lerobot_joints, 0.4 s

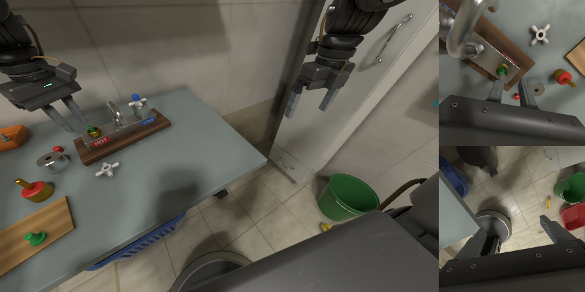R joints -14 141 31 118 -68 46 148, 400 -377 118, 0 0 -100, 0 -100 0, 110. L joints 139 20 -130 88 -73 46 21, 550 245 106, 0 0 -100, -80 60 0, 28. Torso joints 465. Base. Head -18 45. Camera 128 -26 343, 67 -22 -71, -31 -95 0
{"right_j1.pos": -13.7, "right_j2.pos": 140.9, "right_j3.pos": 30.8, "right_j4.pos": 118.3, "right_j5.pos": -68.1, "right_j6.pos": 45.7, "right_j7.pos": 148.3, "right_grip.pos": 100, "left_j1.pos": 139.0, "left_j2.pos": 20.0, "left_j3.pos": -130.5, "left_j4.pos": 87.6, "left_j5.pos": -73.0, "left_j6.pos": 45.9, "left_j7.pos": 21.2, "left_grip.pos": 26, "t1.pos": 465.5, "forward.pos": 0.0, "left.pos": 0.0, "turn_left.pos": 0.0, "pan.pos": -17.9, "tilt.pos": 45.5}

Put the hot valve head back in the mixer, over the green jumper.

{"right_j1.pos": -13.7, "right_j2.pos": 140.8, "right_j3.pos": 30.8, "right_j4.pos": 118.3, "right_j5.pos": -68.1, "right_j6.pos": 45.6, "right_j7.pos": 148.3, "right_grip.pos": 100, "left_j1.pos": 144.3, "left_j2.pos": 32.5, "left_j3.pos": -127.1, "left_j4.pos": 105.1, "left_j5.pos": -75.9, "left_j6.pos": 41.4, "left_j7.pos": 43.6, "left_grip.pos": 53, "t1.pos": 465.6, "forward.pos": 0.0, "left.pos": 0.0, "turn_left.pos": 0.0, "pan.pos": -17.9, "tilt.pos": 45.5}
